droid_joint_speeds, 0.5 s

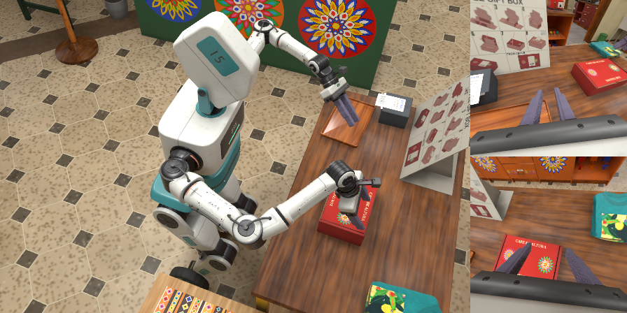R joints 92 24 -72 77 -103 85 50, 628 -85 1000, 39 21 -90, 6 -98 -21, 90. L joints 83 92 -80 122 -93 41 23, 512 328 971, 71 -35 -62, -27 -94 23, 31. Torso joints 290. Base. Camera 544 -918 2233, -25 57 -78, 93 37 -2

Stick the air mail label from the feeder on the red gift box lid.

[0.00, 0.00, 0.00, 0.00, 0.00, 0.00, 0.00, 0.30, 0.12, 0.27, -0.52, -0.46, 1.32, -0.56, -0.50, 0.76, 0.000, 0.000, 0.000, 0.000]
